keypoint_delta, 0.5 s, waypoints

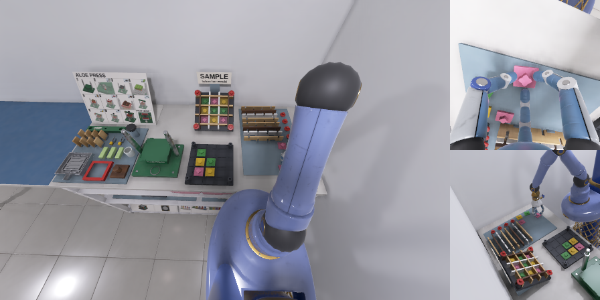R 314 697 349, 1 100 0, -97 1 25, 33, tips 0 -24 146, 21 12 147, -21 12 147. Base. Head 1 57. Camera 735, 0 84 54, 100 0 0

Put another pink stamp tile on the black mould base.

R500510500499500500499500500t500499501i499500500m500500500 B500500500 E496498
